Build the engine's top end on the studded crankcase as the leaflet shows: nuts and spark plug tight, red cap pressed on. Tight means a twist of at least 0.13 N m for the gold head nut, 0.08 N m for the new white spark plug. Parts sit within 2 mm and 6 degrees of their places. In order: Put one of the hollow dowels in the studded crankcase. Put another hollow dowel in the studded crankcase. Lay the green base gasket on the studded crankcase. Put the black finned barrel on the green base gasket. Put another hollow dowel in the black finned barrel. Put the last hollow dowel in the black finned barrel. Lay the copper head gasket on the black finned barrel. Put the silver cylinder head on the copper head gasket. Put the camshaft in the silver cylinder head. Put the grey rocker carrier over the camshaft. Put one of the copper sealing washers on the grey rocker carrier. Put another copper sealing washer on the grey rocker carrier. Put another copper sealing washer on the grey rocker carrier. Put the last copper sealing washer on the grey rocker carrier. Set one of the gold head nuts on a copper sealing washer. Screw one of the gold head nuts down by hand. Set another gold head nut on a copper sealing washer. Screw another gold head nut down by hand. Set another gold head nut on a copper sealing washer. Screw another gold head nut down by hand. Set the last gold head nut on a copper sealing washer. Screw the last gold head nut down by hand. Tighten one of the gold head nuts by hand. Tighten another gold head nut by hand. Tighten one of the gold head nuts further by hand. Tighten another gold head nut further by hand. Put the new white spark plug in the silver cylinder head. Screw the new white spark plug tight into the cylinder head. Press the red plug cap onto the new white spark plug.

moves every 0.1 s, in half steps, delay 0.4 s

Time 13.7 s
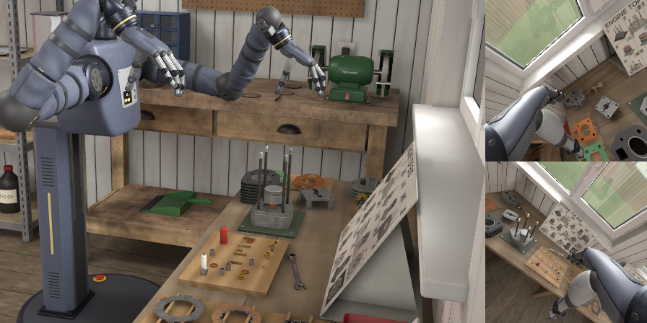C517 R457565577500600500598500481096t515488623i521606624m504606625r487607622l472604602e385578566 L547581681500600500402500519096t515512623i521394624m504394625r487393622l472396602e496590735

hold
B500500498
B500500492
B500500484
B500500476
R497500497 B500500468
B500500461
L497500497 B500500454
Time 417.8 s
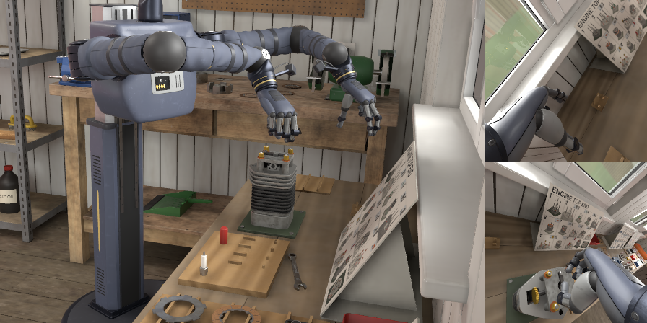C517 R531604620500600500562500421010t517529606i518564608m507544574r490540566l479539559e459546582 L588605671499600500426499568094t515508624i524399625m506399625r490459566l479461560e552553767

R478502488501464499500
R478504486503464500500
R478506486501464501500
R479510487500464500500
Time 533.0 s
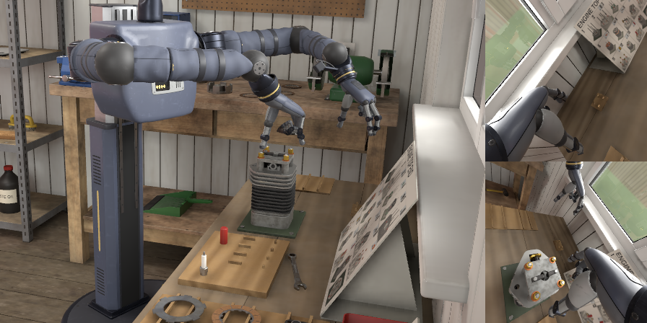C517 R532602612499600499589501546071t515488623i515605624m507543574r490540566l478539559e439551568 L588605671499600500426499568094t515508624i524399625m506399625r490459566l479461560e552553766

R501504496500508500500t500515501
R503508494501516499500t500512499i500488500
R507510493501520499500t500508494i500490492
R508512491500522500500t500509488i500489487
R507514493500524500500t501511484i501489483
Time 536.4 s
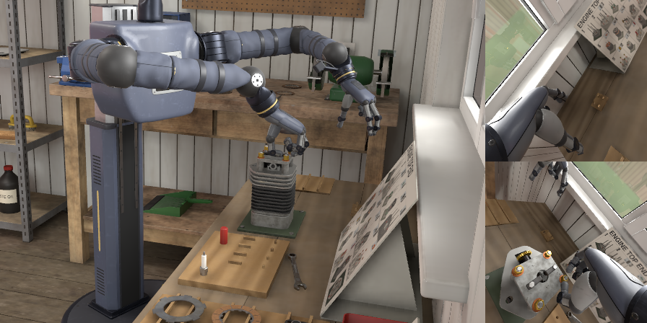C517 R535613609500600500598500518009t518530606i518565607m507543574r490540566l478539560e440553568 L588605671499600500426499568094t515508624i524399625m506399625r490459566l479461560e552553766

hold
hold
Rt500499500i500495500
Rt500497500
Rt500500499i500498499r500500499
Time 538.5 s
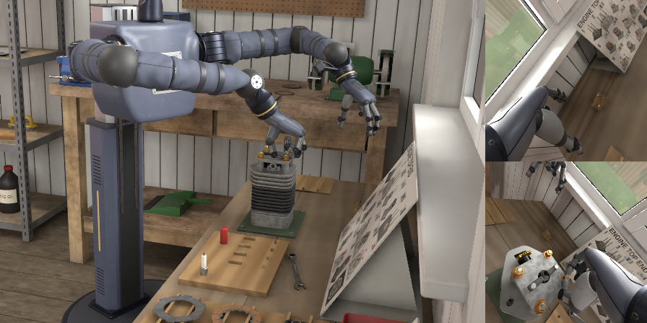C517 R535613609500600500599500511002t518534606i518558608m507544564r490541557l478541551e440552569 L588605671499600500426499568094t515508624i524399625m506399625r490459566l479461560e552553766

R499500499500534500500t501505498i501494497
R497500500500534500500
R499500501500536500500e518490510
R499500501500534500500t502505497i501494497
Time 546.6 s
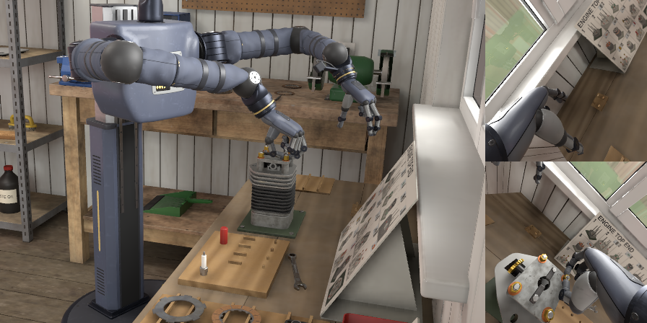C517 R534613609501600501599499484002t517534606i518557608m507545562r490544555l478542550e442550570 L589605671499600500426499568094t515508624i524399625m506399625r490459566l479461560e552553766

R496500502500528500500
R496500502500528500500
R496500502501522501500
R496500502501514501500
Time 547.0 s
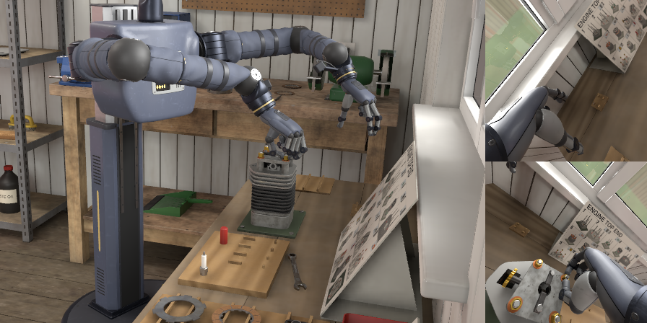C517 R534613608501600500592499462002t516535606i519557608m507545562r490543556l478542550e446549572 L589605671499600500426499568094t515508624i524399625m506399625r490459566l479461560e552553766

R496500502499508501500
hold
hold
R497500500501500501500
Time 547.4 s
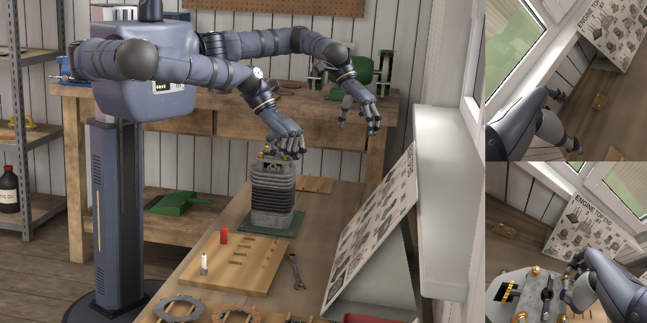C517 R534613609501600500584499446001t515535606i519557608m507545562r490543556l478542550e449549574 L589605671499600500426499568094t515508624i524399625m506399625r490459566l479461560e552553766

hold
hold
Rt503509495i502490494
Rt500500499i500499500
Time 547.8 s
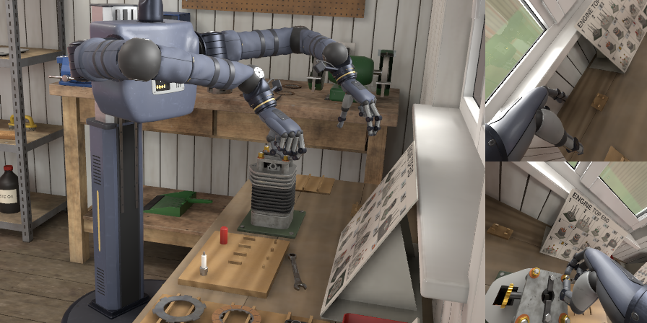C517 R534613609501600500583499444001t515535606i519557608m507545562r490543556l478542550e450549574 L589605671499600500426499568094t515508624i524399625m506399625r490459566l479461560e552553766

Rt500498500i500501500
Rt499497500i498503500
Rt500495501i499504499
Ri499506500m500499503r500499502l500499501
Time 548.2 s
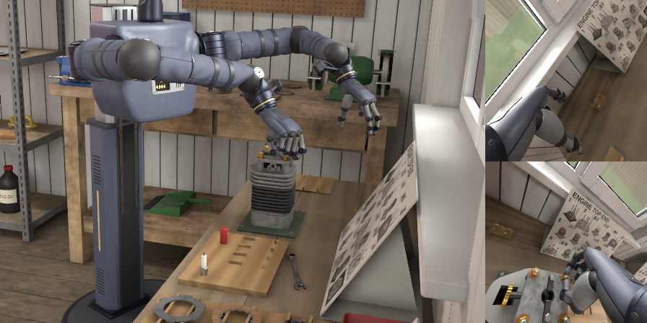C517 R534613608501600500583499444001t516535606i520557608m507545562r490543556l478542550e449549574 L588605671499600500426499568094t515508624i524399625m506399625r490459566l479461560e552553766

Rt502498500i499505500m500499506r500498506l501498505
Ri499503500m499500507r500499504l500499504
Rt502500500m499500506r500497504l501498506
Rm500500506r500498504
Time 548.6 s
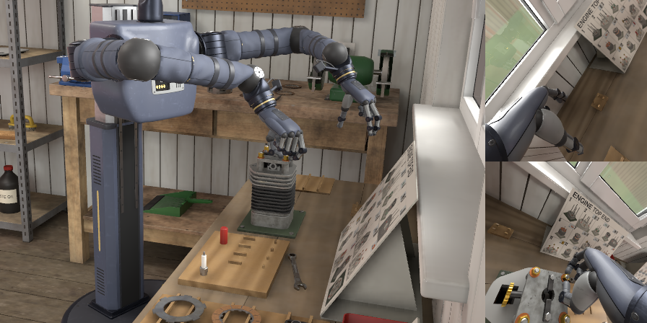C517 R534613609500600500583500444009t515530606i518562608m507545563r490543556l478542551e449549574 L588605671499600500426499568094t515508624i524399625m506399625r490459566l479461560e552553766

Rm500499505r500499505l501499504
hold
hold
hold
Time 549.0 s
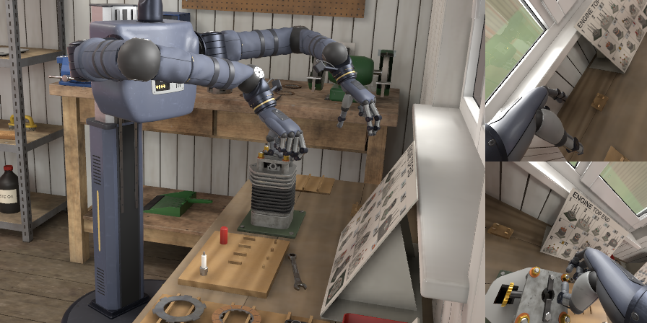C517 R534613609500600500583500444010t517529606i518565608m506544571r490540562l479539557e450549574 L588605671499600500426499568094t515508624i524399625m506399625r490459566l479461560e552553766

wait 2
R500500500500494500500
R500500500500486500500
R499500501500476500500e484496491
R500500500500468500500
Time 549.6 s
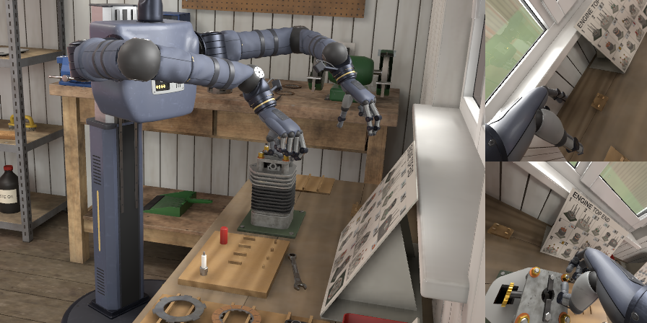C517 R534613609500600500583500444010t517529606i518565608m506543574r490540566l479539559e450549574 L588605671499600500426499568094t515508624i524399625m506399625r490459566l479461560e552553766

R500498500500464500500
R500498500500464500500
R500498500501464499500
R500500500501462499500
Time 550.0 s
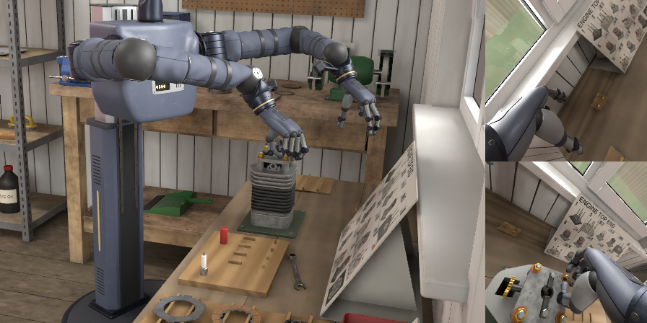C517 R534613609500600500591500459010t517529606i518565608m506543574r490540566l479539559e447549572 L588605671499600500426499568094t515508624i524399625m506399625r490459566l479461560e552553766

R501500499500464500500e487500494
R501498499500468500500
R500498500500476500500
R500500500500484500500
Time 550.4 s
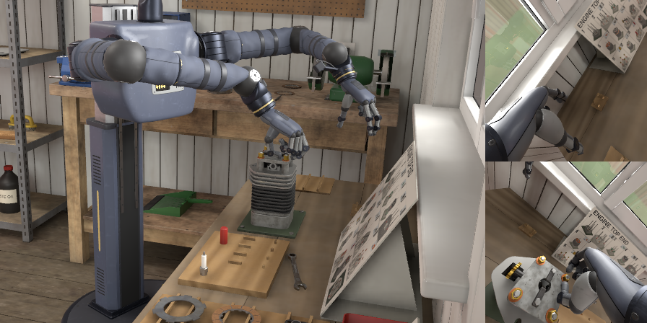C517 R534613609500600500599500487010t517529606i518565608m506543574r490540566l479539559e442550570 L588605671499600500426499568094t515508624i524399625m506399625r490459566l479461560e552553766

R500500500501492499500
hold
hold
Rt500504500i500496500
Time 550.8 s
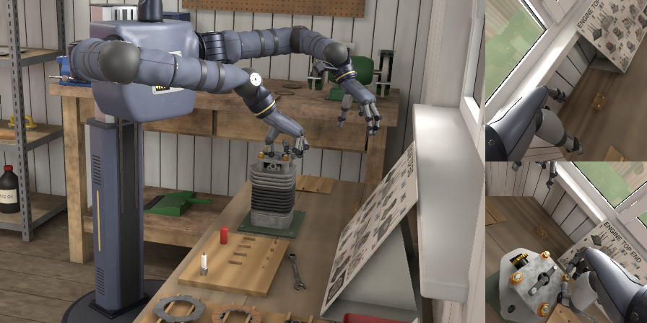C517 R534613609500600500600500506010t517529606i518565608m506543574r490540566l479539559e440551569 L588605671499600500426499568094t515508624i524399625m506399625r490459566l479461560e552553766

Rt500505500i500495500
hold
Ri501495500
Rt501497500i501495500
Rt500497500i500499500
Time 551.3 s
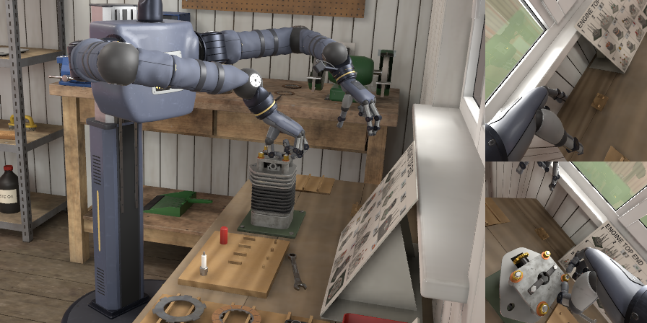C517 R534613609501600500600499507007t517531606i518563608m506543574r490540566l479539559e440551569 L588605671499600500426499568094t515508624i524399625m506399625r490459566l479461560e552553766

Rt501505497i501494496m500500499r500500499l500500499
Rt501513494i502488492m500500497r500500497l500500497
Rl501500497
Rt501506497i502493496m500500497r500500497
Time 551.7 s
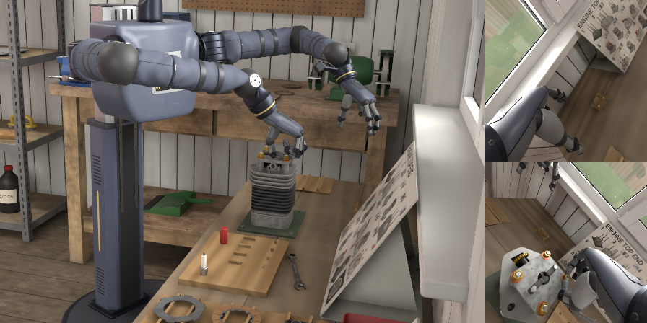C517 R534613609501600500600499507004t518532607i518559609m506543574r490540566l479539559e440551569 L588605671499600500426499568094t515508624i524399625m506399625r490459566l479461560e552553766

Ri502492496m500500497r500500497l501501498
Rm500500497l500500498
Rt500509496i501489495m500500497r500500497l500500498
Rm500500497r500500497l500500498
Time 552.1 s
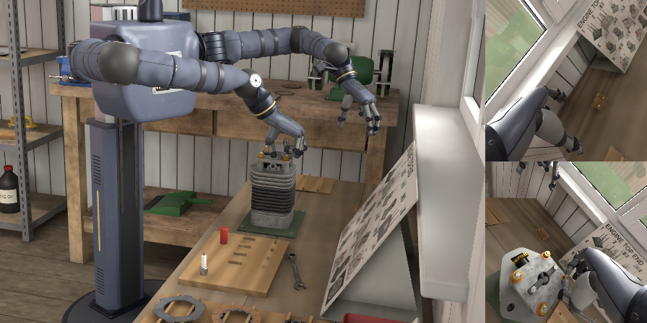C517 R535613609501600500600499507002t518534606i518558608m506543571r490540563l479539557e440551569 L588605671499600500426499568094t515508624i524399625m506399625r490459566l479461560e552553766

Rt501510496i502488494m500500497l500501498
Rt501511495i503487493m500500497r500501498l500501498
Rt501512494
Rt501514493i503485491m500501498r499501498l500501499
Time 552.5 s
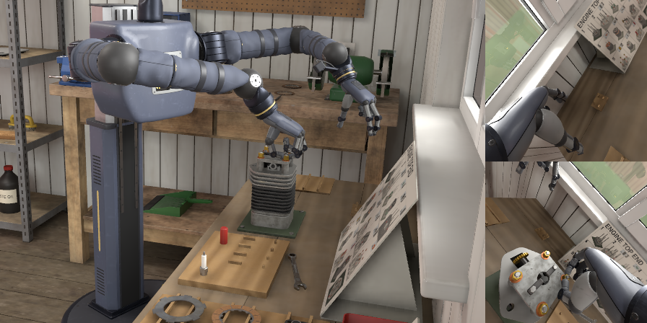C517 R535613609501600500600499507002t518534606i518558608m506543568r490540560l479539554e440551569 L588605671499600500426499568094t515508624i524399625m506399625r490459566l479461560e552553766

Rt501515491i502484489r499501499l500501499
Rt502518489i503481487m500501499
Rm500501499r500502499l500501499
hold
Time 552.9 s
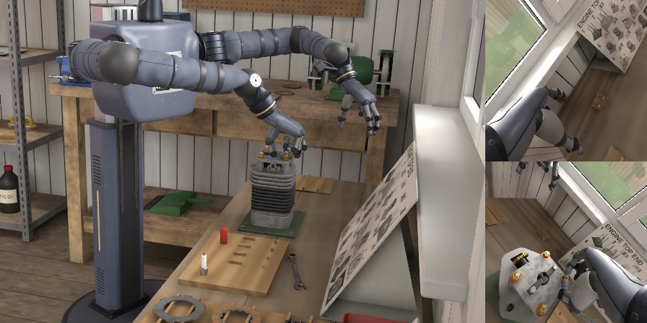C517 R535613609501600500600499507002t518534606i519558608m506544564r490541557l479541552e440551569 L588605671499600500426499568094t515508624i524399625m506399625r490459566l479461560e552553766

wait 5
R497500500499512501500
R497500500499524501500
R497500500500528500500e510490507
R497500500500528500500
R499500501500528500500
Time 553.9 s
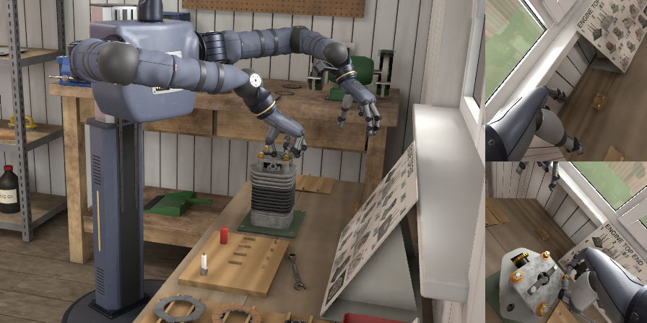C517 R535613609501600500600499505002t517534606i519558608m506545563r490543556l478542551e440551569 L588605671499600500426499568094t515508624i524399625m506399625r490459566l479461560e552553766

R499500501500528500500
R499500501500528500500
R499500501500528500500
R499500504500528500500
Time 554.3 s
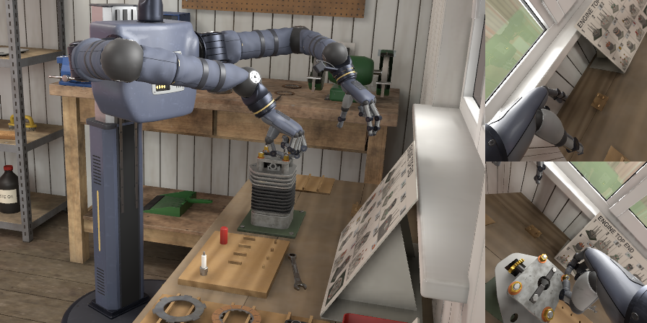C517 R534613609501600500599499485002t516535606i519558608m506545563r490543556l478542551e443549570 L589605671499600500426499568094t515508624i524399625m506399625r490459566l479461560e552553766

R499500504501528501500e521492513
R499500504501528501500
R499500504499528501500t507518489
R499500504499528501500
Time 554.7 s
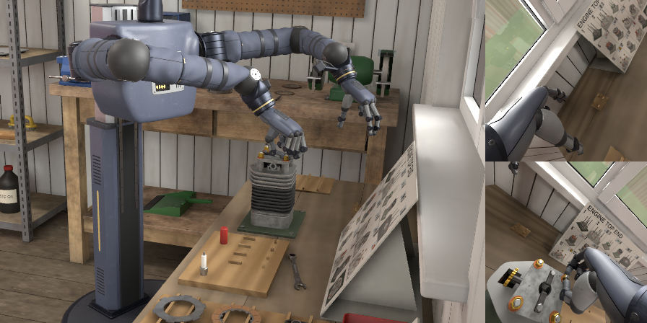C517 R534613609501600500593499464002t515535606i519557608m506545563r490543556l478542551e446549572 L588605671499600500426499568094t515508624i524399625m506399625r490459566l479461560e552553766

R499500501500528500500
R499500501500528500500
R499500501500526500500
R499500501500516500500
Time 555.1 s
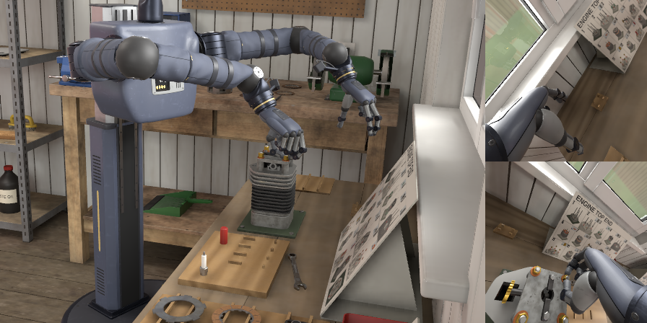C517 R534613609500600500583500444001t515535606i519558608m506545563r490543556l478542551e450548575 L589605671499600500426499568094t515508624i524399625m506399625r490459566l479461560e552553766

hold
R499500501501502501500
hold
hold
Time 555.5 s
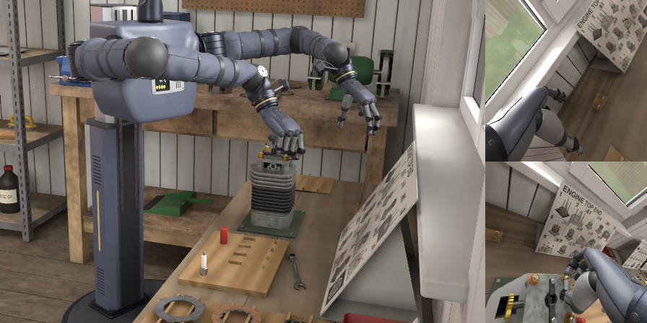C517 R534613609501600500571499429001t515535606i519557608m506545563r490543556l478542551e454549577 L589605671499600500426499568094t515508624i524399625m506399625r490459566l479461560e552553766

hold
hold
hold
Rt504510495i502490494
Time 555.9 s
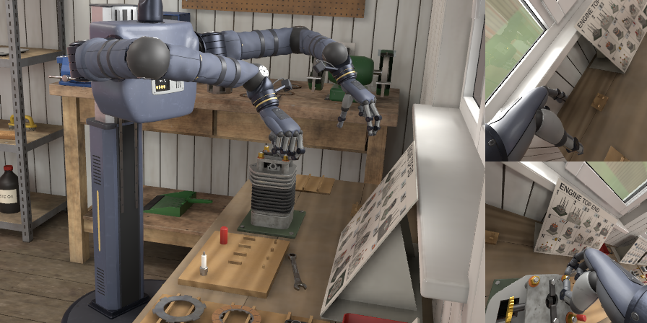C517 R534613609501600500570500428001t515535606i519557608m506545563r490543556l478542551e454549577 L588605671499600500426499568094t515508624i524399625m506399625r490459566l479461560e552553766

Rt499500500i500499500
Rt500498500i500501500
R500500503t500497500i499503500
Rt500496500i499504500
Rt501495501i499506500m500499503r500499502l500499501
Rt502497500m500499506r500500504l501497503
Rt502499500r500499504l500499504
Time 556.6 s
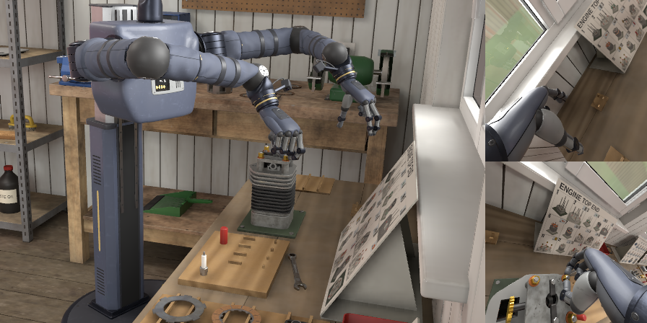C517 R534613609501600500570500428004t515533606i519559608m506545563r490543556l478542551e454549577 L588605671499600500426499568094t515508624i524399625m506399625r490459566l479461560e552553766

Rm500500506r500498506l500499503
Rt501500500i499500499m500500506r500498505l501499506
Rr500500503
Rr500500502
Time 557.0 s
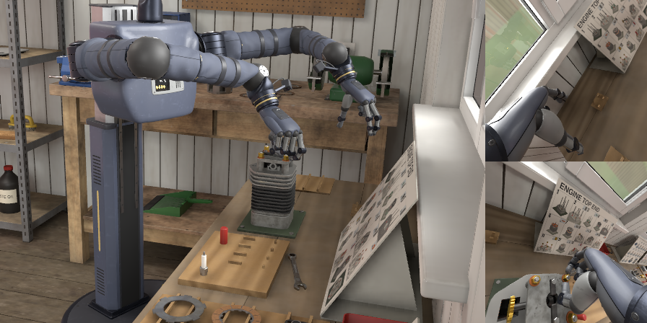C517 R534613609500600500570500428010t517529606i518565608m506544568r490543559l478540553e454549577 L588605671499600500426499568094t515508624i524399625m506399625r490459566l479461560e552553766

Rm500500501r500500502
hold
Rm500500501
hold
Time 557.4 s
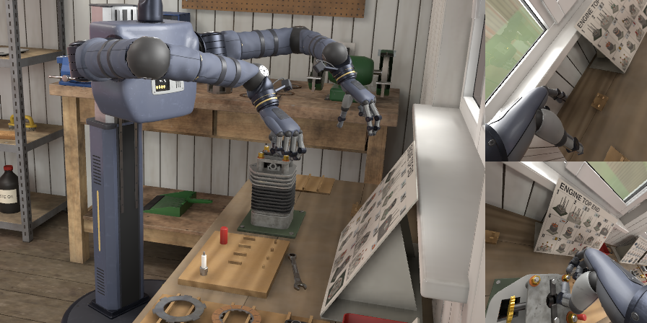C517 R534613609500600500570500428010t517529606i518565607m506544573r490541565l479539559e454549577 L588605671499600500426499568094t515508624i524399625m506399625r490459566l479461560e552553766

hold
R500500500500494500500
R500500500499486499500
R499500501500478497500e481492488
R499500501500470497500
R499500499500466497500
R499500499501466496500
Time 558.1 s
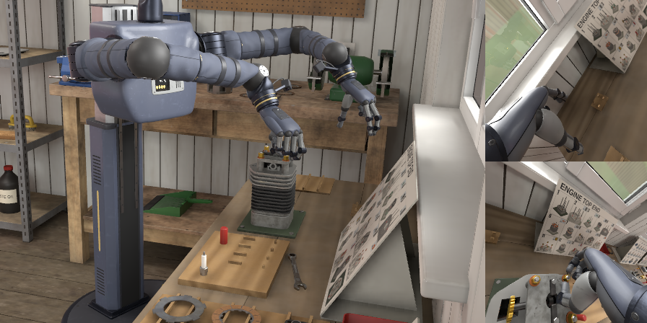C517 R534613609501600500572500431010t517529606i518565607m506544574r490541566l479539559e453549577 L588605671499600500426499568094t515508624i524399625m506399625r490459566l479461560e552553766

R500500500501464496500
R500500500501464496500
R500500500501464496500
R500500500501464496500
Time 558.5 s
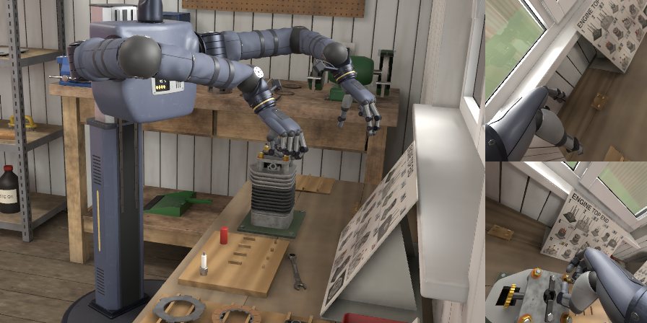C517 R534613609503600500586498449010t517529606i518565607m506544574r490541566l479539559e447549573 L588605671499600500426499568094t515508624i524399625m506399625r490459566l479461560e552554766

R499498499501464496500e475496489
R499498499501464496500
R500500500500466497500
R500502500500466497500
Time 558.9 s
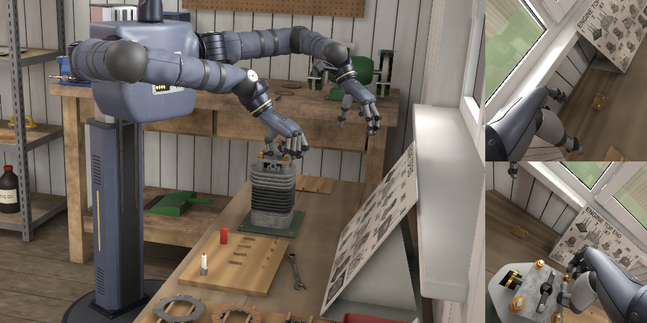C517 R535613610505600502597495475010t517529606i518565607m506544574r490541566l479539559e441551569 L588605671499600500426499568094t515508624i524399625m506399625r490459566l479461560e552554766

R501500499501464496500
R500500500501464496500
R500498500501464496500
R499498499501464496500
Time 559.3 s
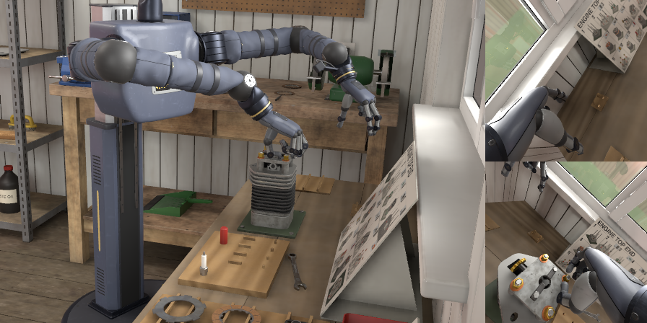C517 R535613610507600504600493502010t517529606i518565607m506544574r490541566l479539559e438550568 L588605671499600500426499568094t515508624i524399625m506399625r490459566l479461560e552553766

R499500499498464496500
R501500499498464496500
R500502500501464496500
R500500500501462496500
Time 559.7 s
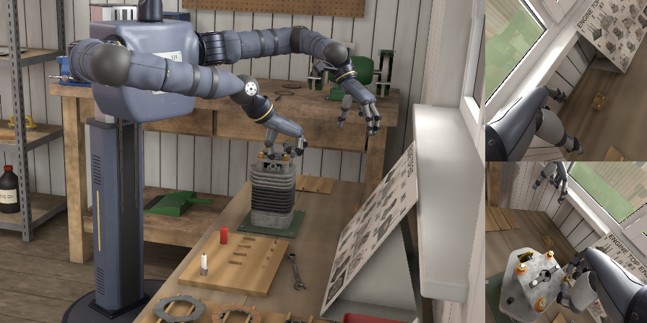C517 R535613609509599507595490529010t517529606i518565607m506544574r490541566l479539559e436554567 L588605671499600500426499568094t515508624i524399625m506399625r490459566l479461560e552553766

R500500500500462497500
R500500500500464497500
R500500500501466496500e515520508
R500500500501468496500
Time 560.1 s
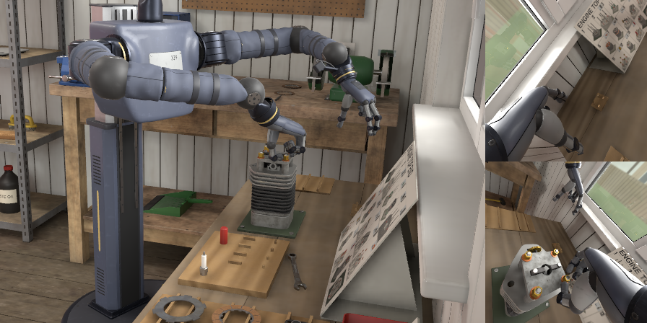C517 R535613609510599509583487554010t517529606i518565607m506544574r490541566l479539559e436561567 L588605671499600500426499568094t515508624i524399625m506399625r490459566l479461560e552553766

R501500499500476497500
R500500500499484499500
R500500500
hold
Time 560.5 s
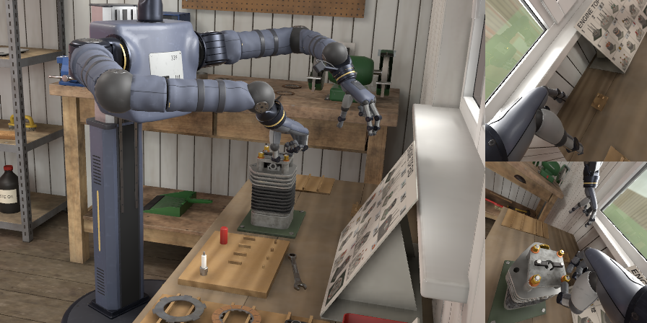C517 R535613610510599513565484574010t517529606i518565607m506544574r490541566l479539559e440567568 L588605671499600500426499568094t515508624i524399625m506399625r490459566l479461560e552553766

hold
Rt500505500i500495500
hold
Ri501495500
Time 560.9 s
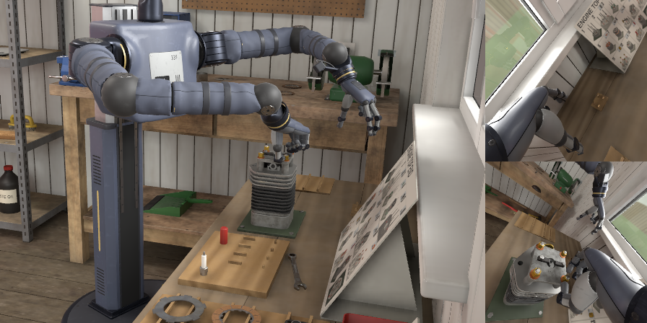C517 R535613609509599513557484580010t517529606i518565607m506544574r490541566l479539559e442568569 L588605671499600500426499568094t515508624i524399625m506399625r490459566l479461560e552553766

Ri501495500
Rt500497500i500495500
Rt500500499i500497499
Rt501509495i501492494m500500498r500500498l500501498
Rt502513493i503488492m500500497r500500497l500500497
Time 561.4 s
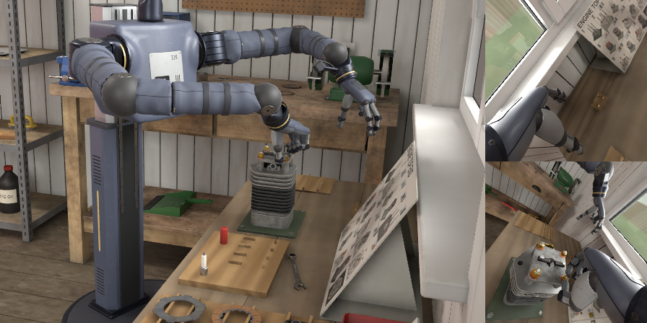C517 R535613609509599513557484580004t517533606i518560608m506544574r490541566l479539559e442568569 L588605671499600500426499568094t515508624i524399625m506399625r490459566l479461560e552553766

Rt501509496i502492495m500500497
Ri501491496m500500497r500500497l501500497
Rm500500497r500500497
Rt502510495i500490494m500500497l501501498
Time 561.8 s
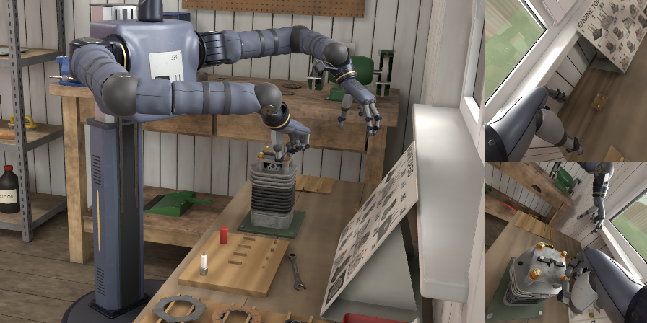C517 R535613609509599513557484580003t518533606i519558607m506544573r490541564l479539558e442568569 L588605671499600500426499568094t515508624i524399625m506399625r490459566l479461560e552553766

Rt503512494i501488493m500500497r500500497l500500498
Rt504514493i502486491m500500497l500500498
Rt504516491i502484489m500500497r500501497l500500498
Rt504518490i502483488m500500497l500501498
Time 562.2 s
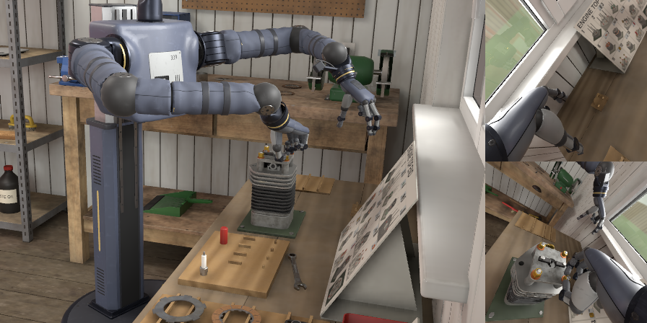C517 R534613610509599513557484581002t516534606i520558608m506544568r490541560l479540554e441568569 L588605671499600500426499568094t515508624i524399625m506399625r490459566l479461560e552553766

Rt505519489i504482487m500500497
R504500498500508500500m500501498r499501498l500501499
R501500499500520500500l500501499
R501500499500530500500
R501502499500532500500
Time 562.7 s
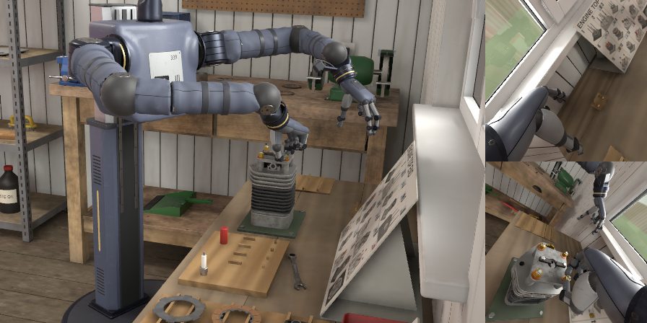C517 R534613610509599513557484581002t516534606i519558608m506544565r490541557l479540552e441568569 L588605671499600500426499568094t515508624i524399625m506399625r490459566l479461560e552553766

R503502497500532500500e481476491
R503502497500532500500
R503502497501534499500t508519488r500501500
R503502497501534499500
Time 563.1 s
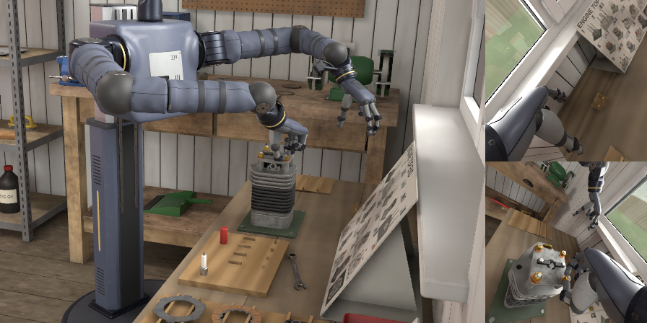C517 R534613610511599511569485571002t514534606i519558608m506545563r490542556l478541551e437565567 L588605671499600500426499568094t515508624i524399625m506399625r490459566l479461560e552553766

R503500497500532500500e493456499
R501500496500532500500
R504500493500532500500t505517489i503486490
R504500493500532500500
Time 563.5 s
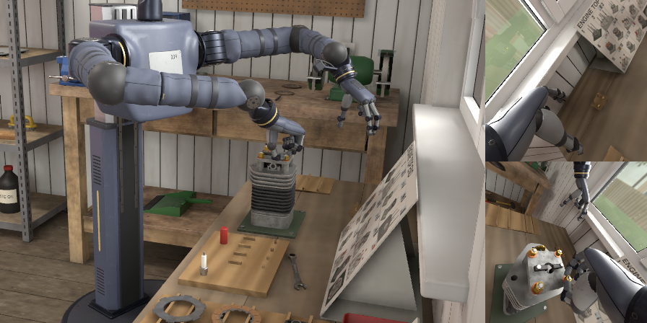C517 R534613610514599508584484552002t513534606i519557608m506545563r490542556l478541551e434559566 L588605671499600500426499568094t515508624i524399625m506399625r490459566l479461560e552553766

R504500490500532500500t502515492i503487493
R502500491500532500500
R502500491500534500500t498496503i499501504m500499511r500497510l501498509
R504502490500534500500t499503499i500499500m500499510r500498509l501498508
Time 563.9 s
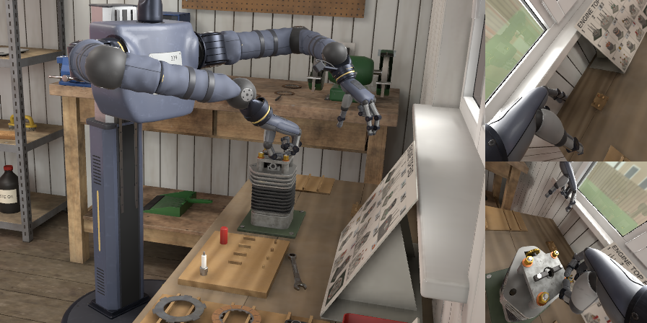C517 R534613611515599505594484531000t519540603i520551604m506545563r490543556l478541551e435551566 L588605671499600500426500568094t515508624i524399625m506399625r490459566l479461560e552553767

R502504489500526500500t501511494i502493495m500499506r500499505l500499504
Rt502518489i503487490m500500497r500501497l500501498
Rm500500497r500500497
Rt502519488i503485489m500500497r500500497l501501498
